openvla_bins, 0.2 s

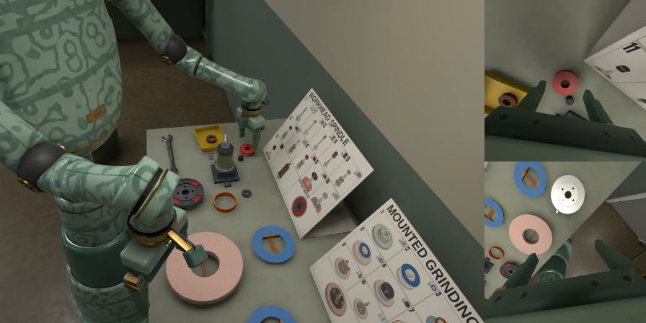R -139 194 571, -6 74 67, -39 60 -70, 110. L 23 -81 1223, -5 74 67, 58 57 -58, 72. Base. Camera 811, 6 -74 -67

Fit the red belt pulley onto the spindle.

128 128 128 128 128 128 255 127 137 135 128 127 128 167 128 128 128
